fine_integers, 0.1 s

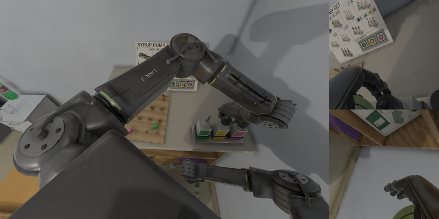R 241 -77 686, -36 -56 -75, 91 -4 -40, 96, tips 15 -12 123, 21 106 124, 4 106 125, -13 107 122, -28 104 102. L 479 0 953, 1 0 -100, -52 -86 0, 31, tips 16 -22 124, 24 -69 125, 6 -67 125, -10 -43 56, -22 -42 51. Base. Head 37 53. Camera 82 45 1417, 47 36 -80, 61 -79 0
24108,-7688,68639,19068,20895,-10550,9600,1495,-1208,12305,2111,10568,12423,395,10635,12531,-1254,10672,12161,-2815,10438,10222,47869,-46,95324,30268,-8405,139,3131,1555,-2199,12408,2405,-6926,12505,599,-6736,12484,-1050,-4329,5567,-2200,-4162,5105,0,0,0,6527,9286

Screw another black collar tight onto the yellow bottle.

24109,-7673,68640,19063,20889,-10558,9600,1492,-1200,12307,2112,10562,12425,393,10631,12533,-1256,10666,12164,-2816,10434,10224,47836,-47,94815,30264,-8398,129,1655,1777,-3602,12104,2307,-6189,12333,597,-6225,12287,-1026,-4276,5579,-2158,-4157,5110,15,6,0,6523,9286
